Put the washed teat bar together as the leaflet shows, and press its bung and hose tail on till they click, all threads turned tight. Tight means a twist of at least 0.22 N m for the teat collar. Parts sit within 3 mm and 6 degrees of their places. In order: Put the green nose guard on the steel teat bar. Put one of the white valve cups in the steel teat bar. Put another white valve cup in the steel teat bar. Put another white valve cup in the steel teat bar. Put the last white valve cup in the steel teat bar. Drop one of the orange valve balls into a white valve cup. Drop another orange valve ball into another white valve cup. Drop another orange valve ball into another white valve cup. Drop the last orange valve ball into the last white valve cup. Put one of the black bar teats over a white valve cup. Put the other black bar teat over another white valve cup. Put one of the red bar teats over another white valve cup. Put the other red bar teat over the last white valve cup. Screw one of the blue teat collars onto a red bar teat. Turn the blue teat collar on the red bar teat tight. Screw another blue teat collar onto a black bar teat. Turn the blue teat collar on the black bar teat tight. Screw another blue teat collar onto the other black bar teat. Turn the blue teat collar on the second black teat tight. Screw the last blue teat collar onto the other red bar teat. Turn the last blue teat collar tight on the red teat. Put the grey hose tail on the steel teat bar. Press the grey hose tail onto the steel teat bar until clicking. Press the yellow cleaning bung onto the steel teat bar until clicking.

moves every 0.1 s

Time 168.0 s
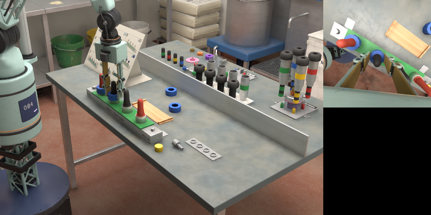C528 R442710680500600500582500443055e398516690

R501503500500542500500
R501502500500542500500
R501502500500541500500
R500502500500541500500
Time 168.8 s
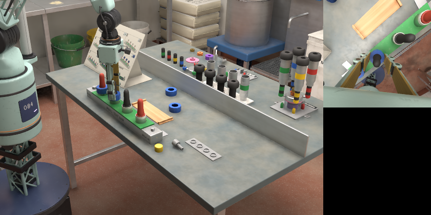C528 R442710680500600500473500404055e398516690

R500502500500541500500
R500502500500541500500
R500502500500542500500
R500502500500542500500
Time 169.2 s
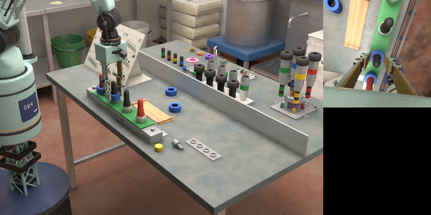C528 R442710680500600500422500438055e398516690

R500502500500541500500
R500502500500541500500
R500502500500542500500
R500502500500542500500
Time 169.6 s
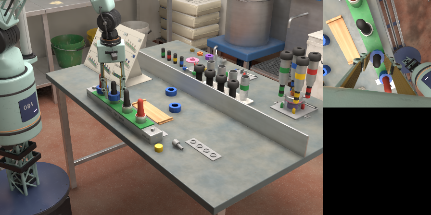C528 R442710680500600500400500494055e398517690

R500502500500541500500
R500502500500541500500
R500502500500541500500
R500502500500541500500
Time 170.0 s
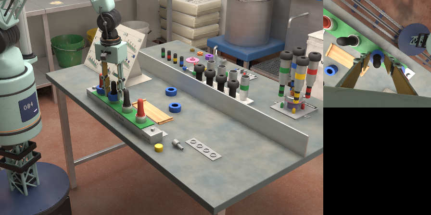C528 R442710680500600500415500552055e398517690

R500501500500542500500
R500501500500542500500
R500501500500542500500
R500501500500541500500
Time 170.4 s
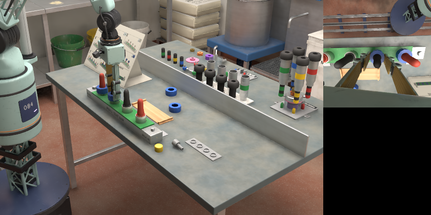C528 R442710680500600500462500592055e398517690

R500501500500540500500
R500501500500530500500
R500501500500513500500
R500501500500503500500
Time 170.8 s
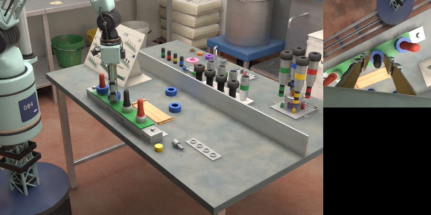C528 R442710680500600500495500600055e398517690

hold
R500501500500500500510
R500501500500500500508
hold
hold
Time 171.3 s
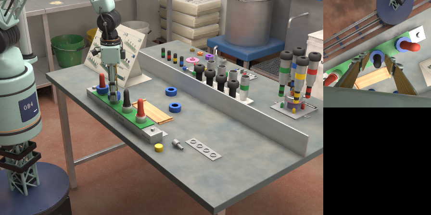C528 R442710680500600500496500600063e399517690

R500500500500499500500
R500500500500489500500
R500500500500473500500
R500500500500462500500
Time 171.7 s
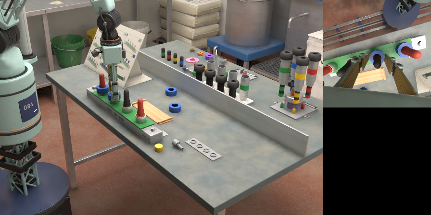C528 R442710680500600500470500595063e399517690

R500500500500459500500
R500500500500459500500
R500500500500459500500
R501500500500459500500
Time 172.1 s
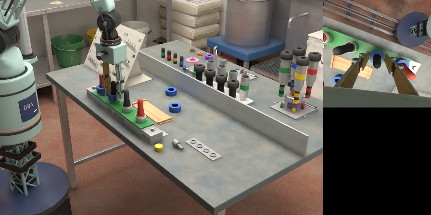C528 R442710680500600500420500560063e399517690

R501500500500459500500
R500500500500459500500
R500500500500459500500
R500500500500459500500
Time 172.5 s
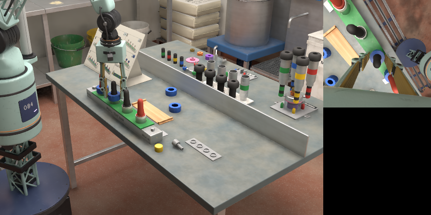C528 R443710680500600500400500502063e399517690

R500500500500460500500
R500500500500460500500
R500500500500460500500
R500500500500459500500
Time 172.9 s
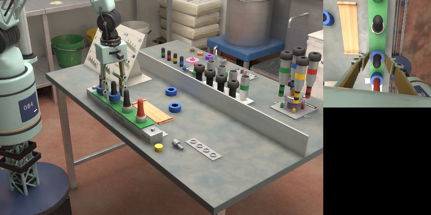C528 R443710680500600500417500445063e399517690

R500500500500459500500
R500500500500459500500
R500500500500459500500
R500500500500459500500
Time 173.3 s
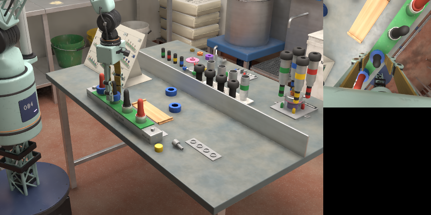C528 R442710680500600500464500407063e399517690

R500500500500460500500
R500500500500460500500
R500500500500459500500
R500500500500459500500
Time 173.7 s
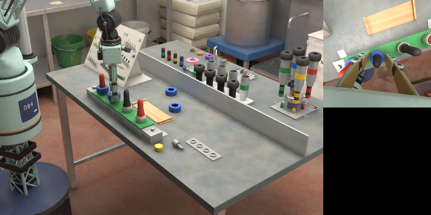C528 R443710680500600500525500403063e399517690

R500500500499459500500
R500500500499459500500
R500500500500460500500
R500500500500460500500
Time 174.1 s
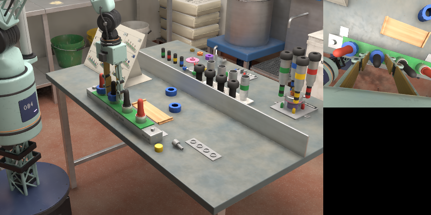C528 R443710680500600500576500435063e399517690

R500500500500459500500
R500500500500459500500
R500500499500460500500
R500500500500460500500
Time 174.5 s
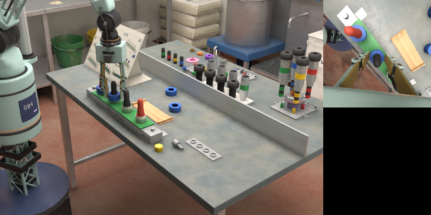C528 R443710680500600500600500491063e399517690

R500500500500459500500
R500500500500459500500
R500500500500459500500
R500500500500459500500
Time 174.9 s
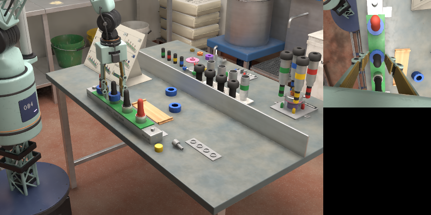C528 R443710680500600500586500551063e398517690

R500500500500460500497
R500500500500460500500
R500500500500464500500
R500500500500479500500
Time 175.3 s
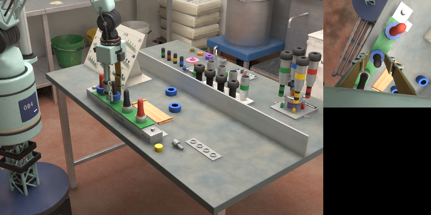C528 R443710680500600500547500588060e398517690

hold
hold
R500500500500501500491
hold
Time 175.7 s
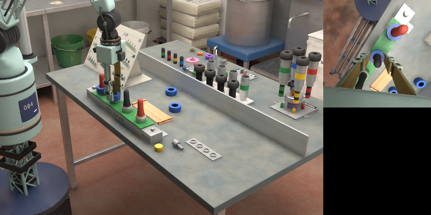C528 R443710680500600500546500589055e398517690

hold
hold
R500500500500505500500
R500500500500521500500
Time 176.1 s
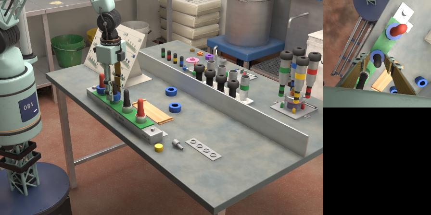C528 R443710680500600500552500586055e398517690

R500500500500535500500
R500500500500540500500
R500500500500540500500
R500500501500541500500
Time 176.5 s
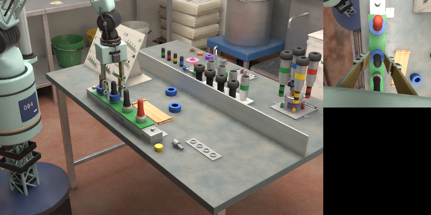C528 R442710680500600500591500541055e399517690

R500500501500541500500
R500500501500540500500
R500500500500540500500
R500500501500541500500
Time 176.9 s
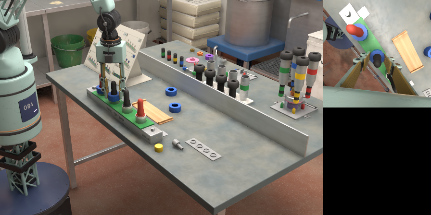C528 R442711680500600500598500482055e399517690

R500500501500541500500
R501500501501541500500
R501500500501540499500
R501500500500540499500
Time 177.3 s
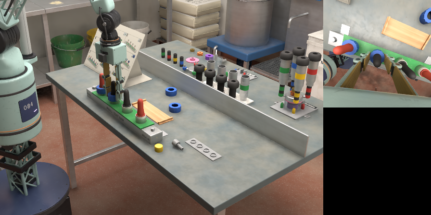C528 R442711680500600500569500428055e399517690

R501500500500541500500
R501500501500541500500
R501500500500541499500
R501500500500540500500
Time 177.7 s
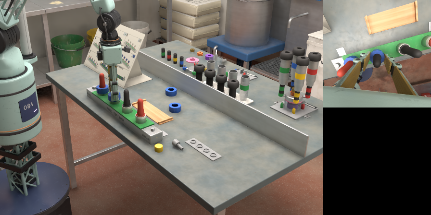C528 R442711680500600500515500401055e399517690

R501500500500541500500
R501500500500541499500
R501500500500541499500
R501500500500541500500
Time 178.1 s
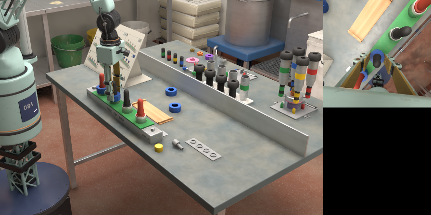C528 R442711680500600500455500411055e399517690

R501500500500540500500
R501500500500541500500
R501500500500541500500
R501500499500540500500
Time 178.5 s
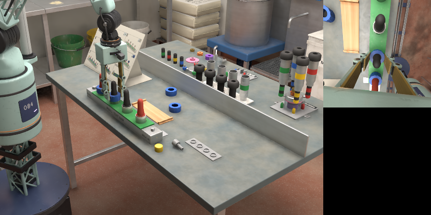C528 R442711680499600500412500453055e399517690

R501500499500540500500
R501500499500541500500
R501500499500541500500
R500500500499541500500
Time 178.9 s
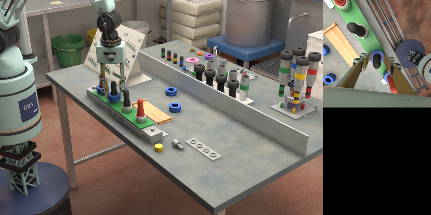C528 R442711680500600501401500513055e399517690

R500500500499540500500
R500500500500540500500
R500500499501541499500
R500500499500542499500
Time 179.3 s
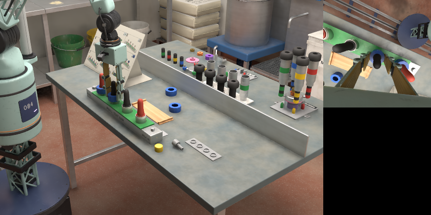C528 R442711680501600501426500567055e399517690

R500500499499541501500
R500500500499541501500
R500500500500541499500
R500500500500540499500
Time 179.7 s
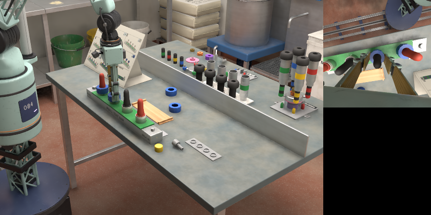C528 R442711680500600500479500598055e399517690

R500500500500527500500
R500500500500511500500
hold
hold
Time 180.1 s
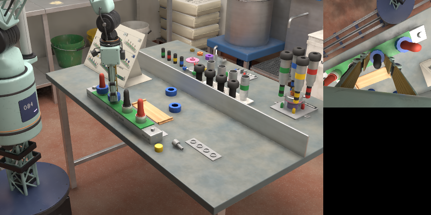C528 R442711680501600500496500600055e399517690

R500500500500500501510
R500500500500500501508
hold
hold
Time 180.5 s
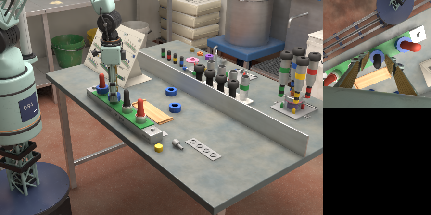C528 R442711680500600500496500600063e399517690

R500500500500499499500
R500500500500486500500
R500500500500470500500
R500500500500462500500
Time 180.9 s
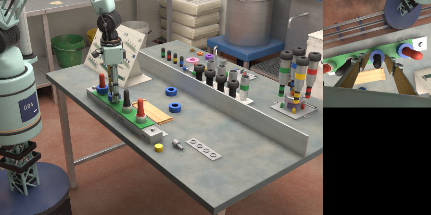C528 R443711680500600500467500594063e399517690

R499500500500460500500
R500500500500460500500
R501500500500460500500
R500500500500460500500
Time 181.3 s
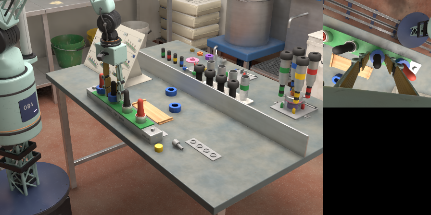C528 R443711680500600500419500559063e399517690

R500500500500459500500
R500500500500460500500
R500500500500460500500
R500500500500460500500
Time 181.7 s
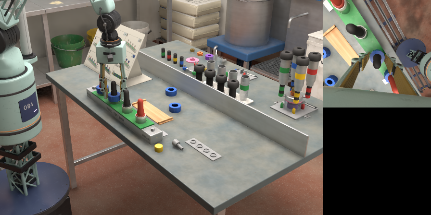C528 R442711680500600500400500502063e399517690

R500500500500460500500
R500500500500460500500
R500500500500460500500
R500500500500460500500
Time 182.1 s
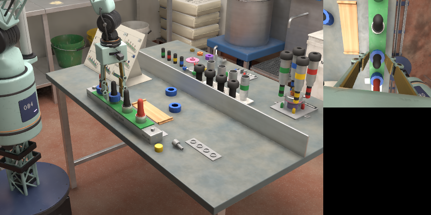C528 R442711680500600500417500444063e399517690

R500500500500460500500
R500500500500460500500
R500500500500460500500
R500500500499460500500
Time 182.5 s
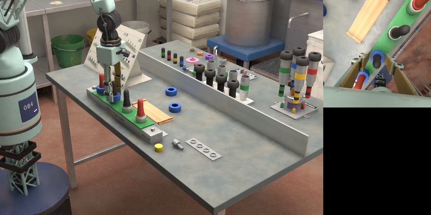C528 R442711680500600500463500407063e399517690

R500500500499460500500
R500500500500460500500
R500500500500460500500
R500500500500460500500
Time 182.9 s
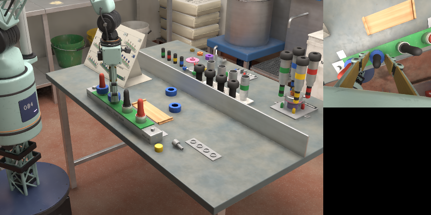C528 R443711680500600500523500403063e399517690

R500500500500460500500
R500500499500459500500
R500500500500460500500
R500500500500460500500
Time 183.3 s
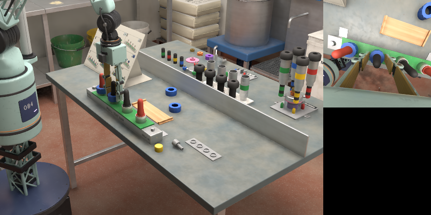C528 R442711680500600500574500433063e399517690

R500500500500460500500
R500500500500460500500
R500500500500460500500
R500500500500460500500
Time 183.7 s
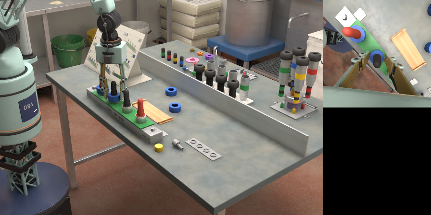C528 R443711680500600500599500488063e399517690

R500500500500460500497
R500500500500460500500
R500500500500460500500
R500500500500466500500
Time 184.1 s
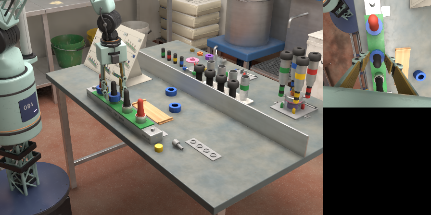C528 R442711680500600500589500546060e399517690

R500500500500482500500
hold
hold
R500500500500500500489
hold
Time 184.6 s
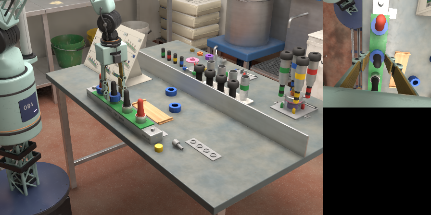C528 R442711680500600500584500554060e399517690

hold
hold
hold
hold
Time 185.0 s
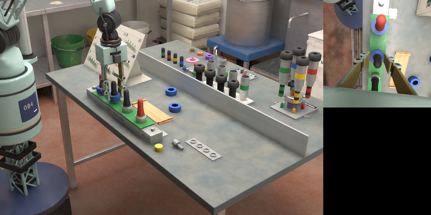C528 R442711680500600500584500554054e399517690

R500500500500507500500
R500500500500523500500
R500500500500535500500
R500500500500540500500
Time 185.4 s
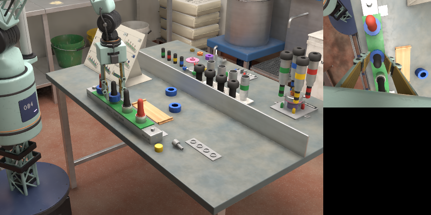C528 R442711680500600500596500527054e399517690

R500500500500541500500
R500500500500541500500
R500500500500541500500
R501500500500540500500
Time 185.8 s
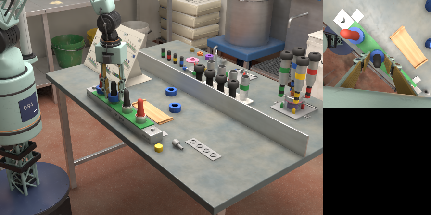C528 R442711680500600500594500466054e399517690

R501500500500540500500
R501500500500541500500
R501500500500541500500
R501500500500541500500
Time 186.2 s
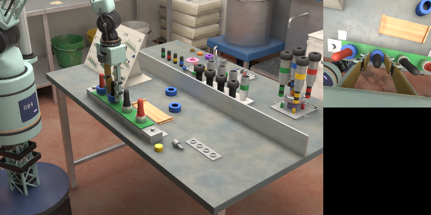C528 R442711680500600500558500418054e399517690

R501500500500541500500
R501500500500540500500
R501500500500541500500
R501500500500541500500
